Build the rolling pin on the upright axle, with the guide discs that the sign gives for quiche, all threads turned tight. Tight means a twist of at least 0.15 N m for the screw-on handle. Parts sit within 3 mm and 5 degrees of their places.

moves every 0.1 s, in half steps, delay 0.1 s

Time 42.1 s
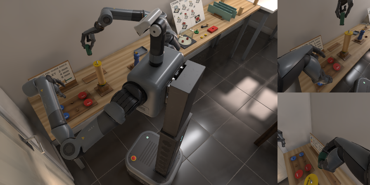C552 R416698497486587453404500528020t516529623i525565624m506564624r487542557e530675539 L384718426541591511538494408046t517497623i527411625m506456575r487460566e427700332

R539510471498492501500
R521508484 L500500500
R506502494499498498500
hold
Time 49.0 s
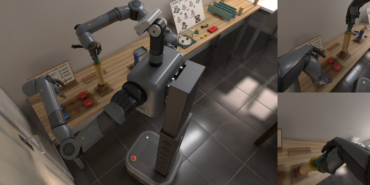C552 R425709490500600501500499600043t517517624i526576624m506576625r487540567e492648520 L383718426541590511538494408046t517497623i527411625m506456575r487460566e427700332

R500498500498410501500
R498500501498404501500
R498500501500402500500
R497498499501402502500
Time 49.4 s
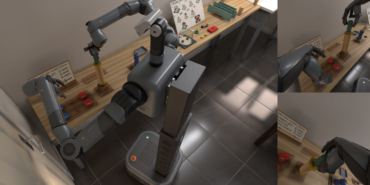C552 R425709490501600500437500578043t517517624i526576624m506576625r487540567e505643527 L384718426541591511538494408046t517497623i527411625m506456575r487460566e427700332

R499498498501406502500t500503500i500498500m500497500
R501500497500418500500t500506500i500496500m500495500
R500500500498436501500i500496500m500495500
R498500501498464501500t500505500i500496500m500495500
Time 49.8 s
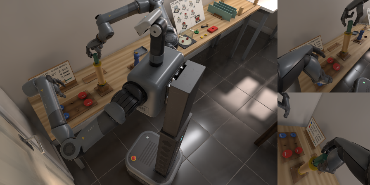C552 R425709489500600501403500523036t517521624i526573624m506573625r487540567e520646534 L384718426541591511538494408046t517497623i527411625m506456575r487460566e427700332

Rt500504500i500496500m500495500
Rt500504500i500496500m500495500
Rt500501500i500496500m500495500
Rt500499500i500496500m500495500
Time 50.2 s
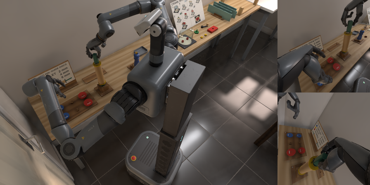C552 R425709489500600500401500513026t517525624i525568624m506567625r487540567e523648535 L384718426541590511538494408046t517497623i527411625m506456575r487460566e427700332

Ri500496500m500495500
Ri500496500m500501500
Ri500496500
Ri500496500
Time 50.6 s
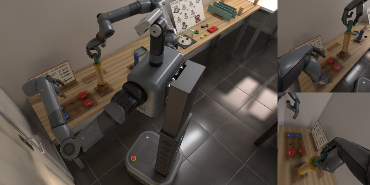C552 R425709489500600500401500513025t516523624i525564624m506564625r487540567e523648535 L384718426541591511538494408046t517497623i527411625m506456575r487460566e427700332

Rt501507499i500499500m500496499
R500500500500504500500t502518496i500494498m500491497r500500498
R501500502500526500500t503527492i499489496m500487495r500500497
R501500502500554500500t503528491i499487495m500488495r500500497
R500500500500580500500i499487495m500487495r500500497
